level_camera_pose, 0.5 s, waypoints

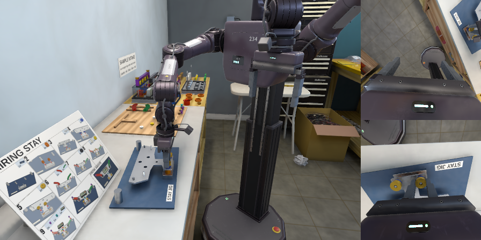R -59 504 780, 0 100 0, -10 0 -99, 27. L 246 193 614, 0 100 0, -67 0 74, 110. Base. Camera 1441, -1 39 92, 100 2 0
R485626445500600500490500401027 L562548404500600500433500574110 B500500500

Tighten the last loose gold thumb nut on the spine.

R486626445500600500407500464000 L561548404500600500433500574110
